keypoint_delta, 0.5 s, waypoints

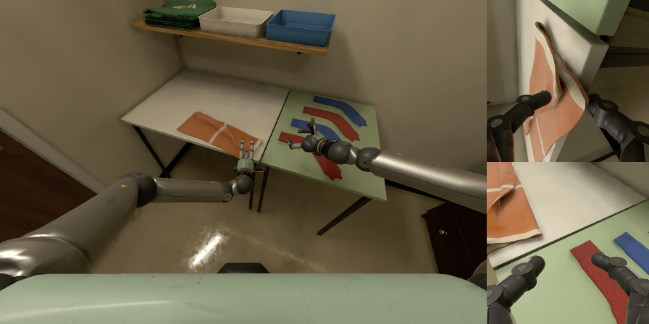R 231 532 548, -39 45 80, 81 -25 54, 50, tips 0 -35 145, 23 102 130, 0 33 146, -23 102 129. L 20 677 537, 10 43 90, -1 90 -43, 36, tips 0 29 145, 23 -100 131, 0 -26 147, -23 -103 129. Base. Head 0 53. Camera 1440, 0 80 60, 100 0 0

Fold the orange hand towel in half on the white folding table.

R500500500504499503496501498t500499500i500499500m500499500r500500501 L500500500500485507500515493t500491500i500497497m500509500r500500500 B500500500 E499500
